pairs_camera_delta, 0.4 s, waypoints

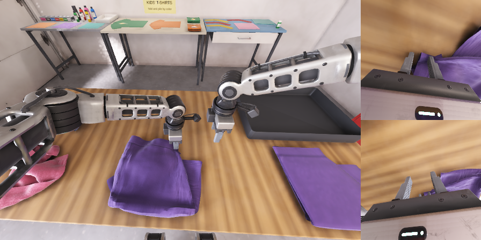R 133 49 505, 0 67 75, -3 75 -67, 49. L -19 97 590, 0 67 74, 4 74 -67, 36. Base. Head 0 48. Camera 520, 0 -67 -74

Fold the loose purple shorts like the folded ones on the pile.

R: position x=+0 y=+0 z=+0 | L: position x=+0 y=+1 z=+1 rotation rx=+0.0 ry=+0.4 rz=-0.3 grip=-6 | base forward=+0 left=+0 turn_left=+0.0
